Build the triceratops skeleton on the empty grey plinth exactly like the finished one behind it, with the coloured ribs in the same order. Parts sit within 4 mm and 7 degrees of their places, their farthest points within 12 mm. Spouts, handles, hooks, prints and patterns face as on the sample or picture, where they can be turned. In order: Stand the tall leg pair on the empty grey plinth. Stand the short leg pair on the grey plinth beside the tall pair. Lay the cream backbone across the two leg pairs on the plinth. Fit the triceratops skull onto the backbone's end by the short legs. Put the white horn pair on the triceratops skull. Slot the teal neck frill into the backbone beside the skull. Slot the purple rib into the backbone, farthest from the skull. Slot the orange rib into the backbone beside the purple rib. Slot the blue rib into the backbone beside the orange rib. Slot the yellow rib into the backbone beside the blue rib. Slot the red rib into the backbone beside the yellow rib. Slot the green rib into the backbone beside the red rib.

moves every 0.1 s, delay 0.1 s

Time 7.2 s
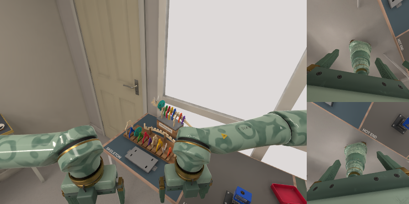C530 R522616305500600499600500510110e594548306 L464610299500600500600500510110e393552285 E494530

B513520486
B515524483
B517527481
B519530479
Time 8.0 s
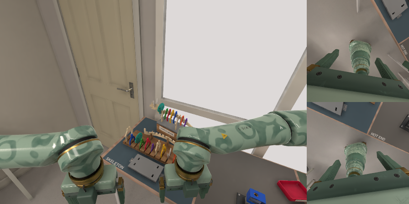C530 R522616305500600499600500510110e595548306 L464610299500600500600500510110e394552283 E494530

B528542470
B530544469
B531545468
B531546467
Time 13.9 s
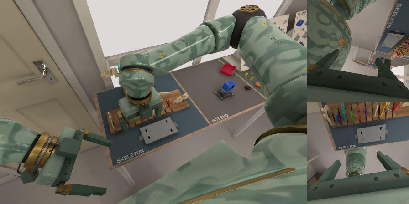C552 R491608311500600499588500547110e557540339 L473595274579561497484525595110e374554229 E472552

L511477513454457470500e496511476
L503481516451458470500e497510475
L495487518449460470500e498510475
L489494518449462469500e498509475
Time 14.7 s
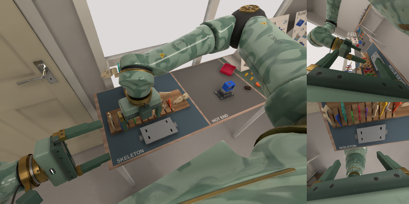C552 R491608311500600499588500547110e557540339 L469589286583518553506591458110e372561210 E472552

L473525505459470474500
L473527500462471477500e500500482
L475527496467474480500e500497486
L478526494471476482500e500498488
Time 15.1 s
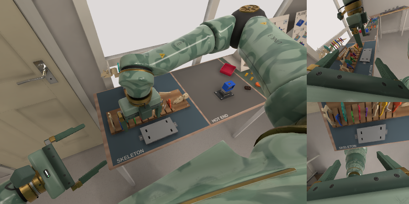C552 R491608311500600499588500547110e557540339 L457599288564529572557544431110e372562201 E472552

L481524493476479484500e501500489
L484521492480483488500
L488516492485487491500
L492511493489490494500
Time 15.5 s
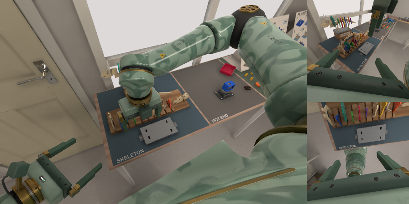C552 R491608311500600499588500547110e557540339 L450609285550542576581508442110e372562197 E472552

L496506496494494497500
hold
L500500500
L500500500500500500500
hold
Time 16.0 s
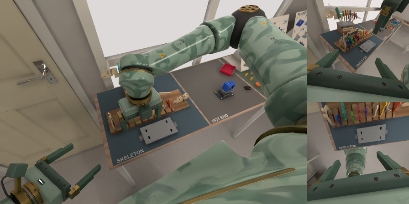C552 R491608311500600499588500547110e557540339 L448612283546545576585500448110e372562195 E472552

R499499500500500500460 L501500500500500500460
R494497503500500500460 L506500502500501500460
R487496508500501500460 L513501505500501500460
R474502516500502500460 L524503511500500500460
R463510523500502500460 L534505515500500500460
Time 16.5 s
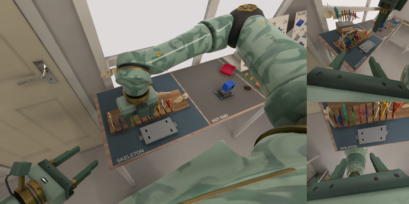C552 R488608313500600499588500547069e554540340 L450612285547545576585500447063e373564198 E472552

R460514524500502500484 L541506519500500500466e514530546
R463515522 L544506519
R471512517501501501500 L544505518
R477510514501501501500 L540504516499501500500
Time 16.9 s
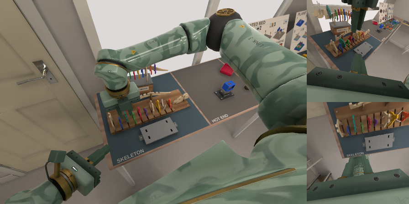C552 R473612322501600499590499544024e542542338 L466614292547545576585500447000e379576214 E472552

R472514516501502501500 L529503512
R464520521501502501500 L519502508
R460525524501503500500 L508501503
R462528522 L502500501
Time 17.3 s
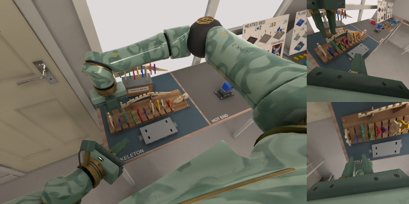C552 R461619329501600500591499542024e531546336 L479616297547546575585500447000e387584226 E472552

R473525516501502501500
R486520509
R495511504
hold
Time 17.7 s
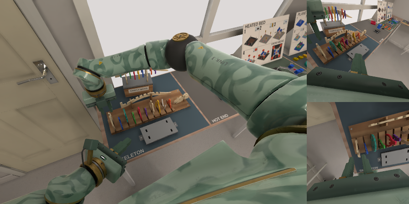C552 R450629336501600500592499540024e519553330 L480616298547546575585500447000e388584227 E472552

hold
hold
R501505500
R502512500
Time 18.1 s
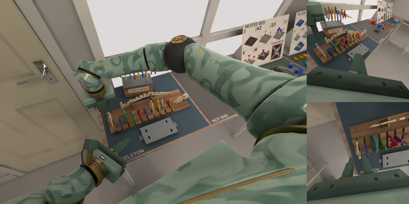C552 R450630336500600501592499540024e519553330 L480616298547546575585500447000e388584227 E472552

R502519500
R501522500
R501521500
R501515500
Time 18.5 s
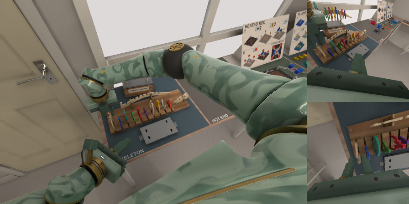C552 R450638336501600501592499540024e518557329 L480616298547546575585500447000e388584227 E472552

R501508500
R500502500500500500500
hold
R500499499500500500476
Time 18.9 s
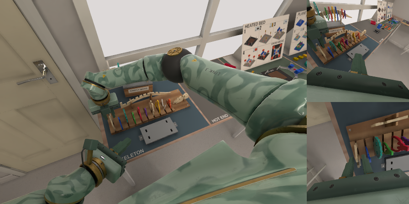C552 R450641336501600501592499540024e517560328 L480616298547546575585500447000e387584227 E472552

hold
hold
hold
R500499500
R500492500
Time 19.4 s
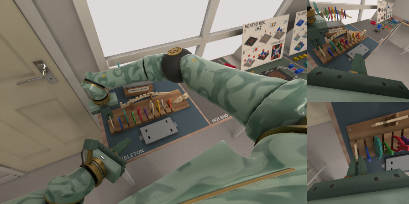C552 R450641336501600501592499540005e517560328 L480616298547546575585500447000e387584227 E472552

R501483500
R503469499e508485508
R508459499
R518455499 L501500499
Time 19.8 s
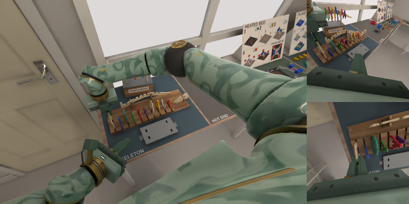C552 R451632336500600501592499540006e519556329 L480616298547546575585500447000e388585227 E472552

R528460499
R535472499
R537486499
R533496499
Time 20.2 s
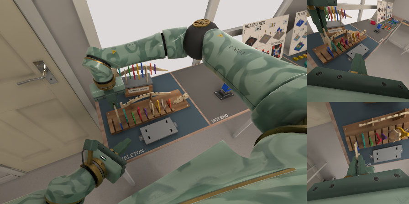C552 R462618336500600501592500540005e531546336 L480616297547546575585500447000e388585227 E472552

R528501500
R532504500
R540505499
R548506499
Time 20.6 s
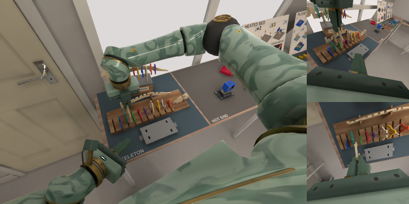C552 R476619336500600501592499540005e544545339 L480616297548546575585500447000e388585227 E472552

R551508499
R552510499
R551511499
R551513499
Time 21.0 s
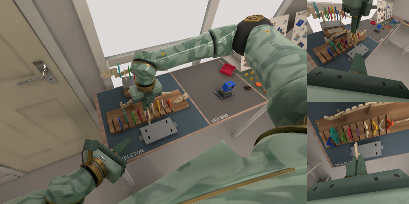C552 R496622336500600501592500540005e563545338 L480616297548546575585500447000e387585227 E472552

R550516499
R545522499
R537527500
R522526500
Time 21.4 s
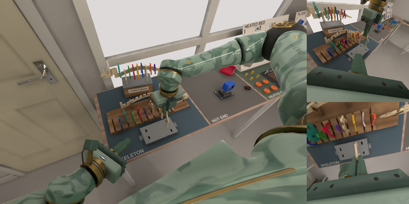C552 R516630335500600500592500540005e581547334 L480616297547546575585500447000e387585227 E472552

R509520500
R501510500
hold
hold
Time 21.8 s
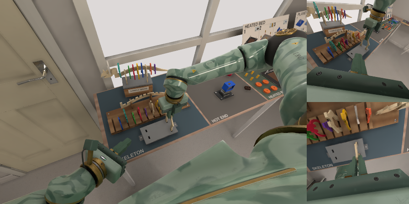C552 R520637335501600500592499540005e585550332 L480616297547546575585500447000e388585227 E472552

hold
hold
hold
R499499500
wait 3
R502500499
R504501498
R503504498
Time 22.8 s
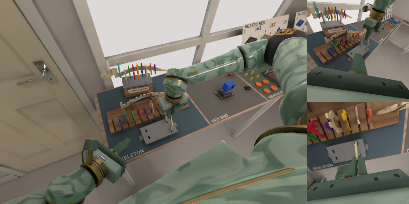C552 R520637335501600500592499540005e585550332 L480616297547546575585500447000e388585227 E472552

R501507499
R500510499
R500511500
R500508500
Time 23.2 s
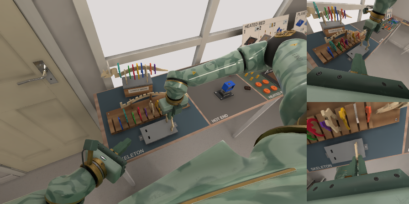C552 R521640335501600500592499540005e585551331 L480616298547546575585500447000e388585227 E472552

hold
hold
R500503500
R500500499500500500513
hold
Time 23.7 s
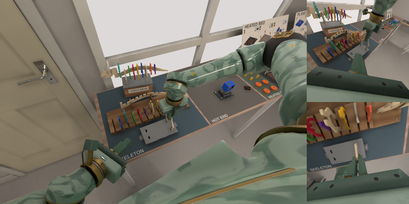C552 R521640335501600500592499540005e585551332 L480616298547546575585500447000e388585227 E472552

hold
hold
R500497500
R500491500
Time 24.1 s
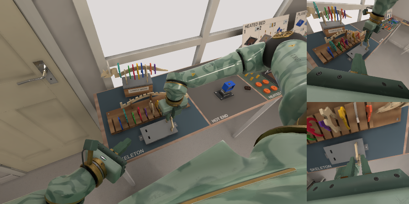C552 R521640335501600500592499540018e585551332 L480616297547546575585500447000e388585227 E472552

R499483501
R492474507
R484471515500500500506
R476480523
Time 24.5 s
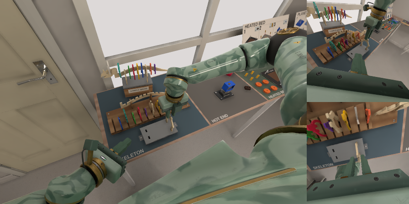C552 R519634336501600501592499540018e585548332 L480616298547546575585500447000e387585227 E472552

R473492527
R476499524
R480502520
R476506523
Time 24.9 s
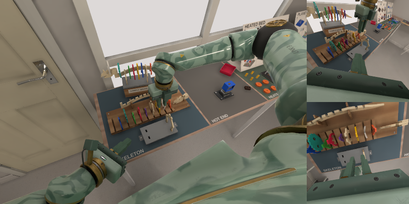C552 R510629346501600500592499540018e576547335 L480616297547546575585500447000e388585226 E472552

R472510528
R478514522
R488516512
R497511504
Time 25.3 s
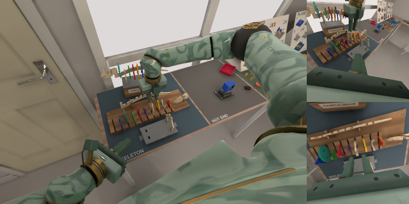C552 R500633356501600500592499540024e564549338 L480616297547546575585500447000e388585226 E472552

hold
hold
hold
R500504499
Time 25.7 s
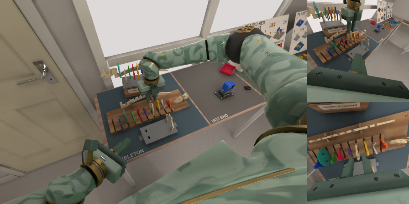C552 R499636357501600500592499540024e562551338 L480616297547546575585500447000e387585227 E472552

R500509499
R500515499
R500518500
R500517500
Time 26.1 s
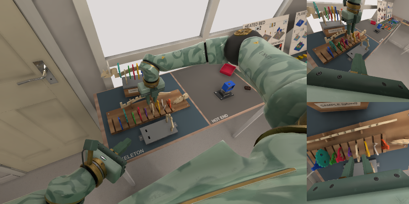C552 R499639357501600500592499540024e561553338 L480616297547546575585500447000e387585227 E472552

R500512500
R501506500
R500502499
hold
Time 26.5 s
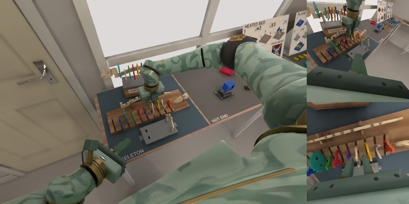C552 R499645357501600500592499540024e560556337 L480616297547546575585500447000e388585227 E472552

R500500499500500500476
hold
R500499500
R500499500
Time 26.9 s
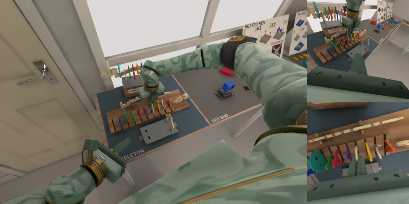C552 R499645356501600500592499540005e560556337 L480616297547546575585500447000e388585227 E472552

R500498500
R500492500
R500483499
R499469493
R499460485
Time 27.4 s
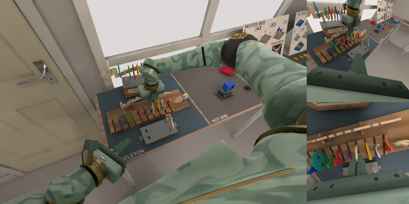C552 R499642357501600500592499540006e561554337 L480616297547546575585500447000e388585227 E472552

R497465471
R495478461e507494500
R495491463e501501500
R496499471
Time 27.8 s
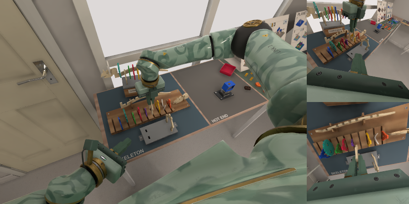C552 R497628346501600501592499540006e565548338 L480616297547546575585500447000e388585227 E472552

R496505472
R496509467
R496518463
R496526464
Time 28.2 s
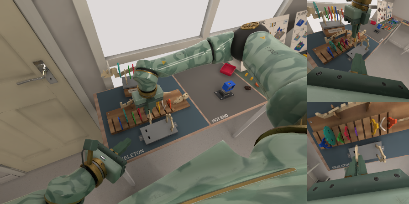C552 R495629334501600501592499540006e563550338 L480616297547546575585500447000e387584227 E472552

R497526476
R499520490
R500511499
hold
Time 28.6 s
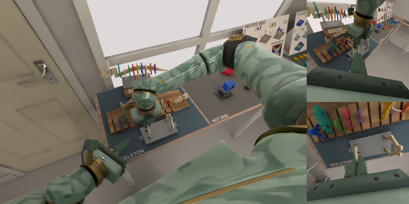C552 R494639323501600501592499540006e560556337 L480616297547546575585500447000e388584227 E472552

R500500500
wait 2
R500501500
R500504499500499500500
R500507499
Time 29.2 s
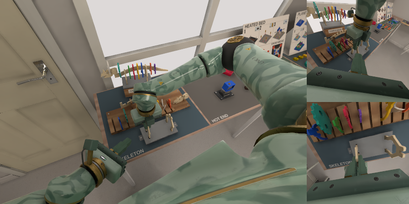C552 R494641323501600500592499540006e559557337 L480616297547546575585500447000e388584227 E472552

R500509499
R500510500
R500511500
R500508500
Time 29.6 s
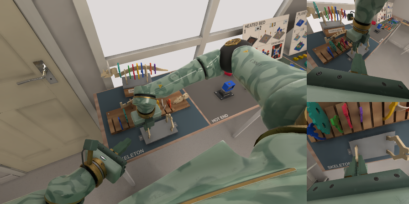C552 R494644323501600501591499541006e559559336 L480616297547546575585500447000e388584227 E472552

hold
hold
R500502500
R500500500500500500512
R500499500
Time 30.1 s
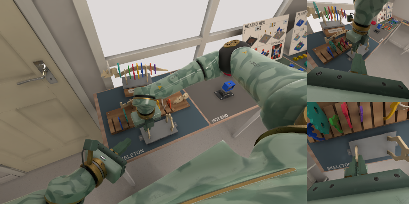C552 R494645323501600500591499541006e558559336 L480616297547546575585500447000e387584227 E472552

hold
R500499499
R500498499
R500491499
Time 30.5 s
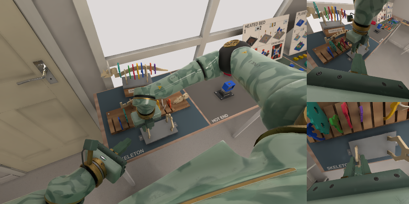C552 R494645323501600500591499541018e558559336 L480616297547546575585500447000e388584227 E472552

R500483501500501500500
R499478503500505500500
R499478506500511500506
R497482513500516500500
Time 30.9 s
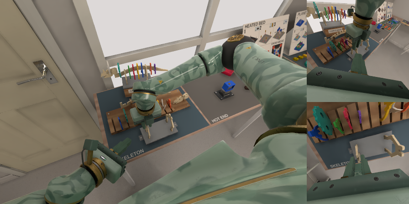C552 R494638324501600501593499536018e559556337 L480616297547546575585500447000e388584227 E472552

R496487519500518500500
R496492522500519500500
R496494523500520500500
R495496522500520500500
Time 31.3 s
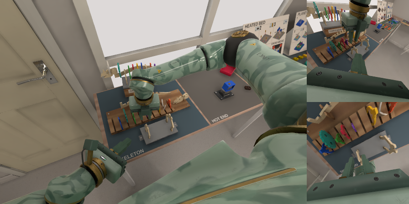C552 R492633332501600500599499511024e560554337 L480616297547546575585500447000e388584227 E472552

R495497523500520500500
R495498523501520500500
R495498523501520500500
R496499521500518500500
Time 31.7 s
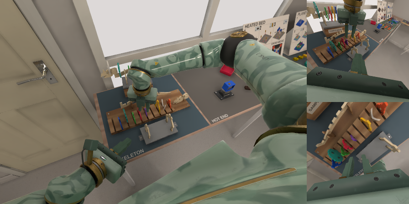C552 R490632342501600501598499481024e559554337 L480616297547546575585500447000e388584227 E472552

R496499520500517500500
R496499519500516500500
R496499519501517501500
R496500521501518500500
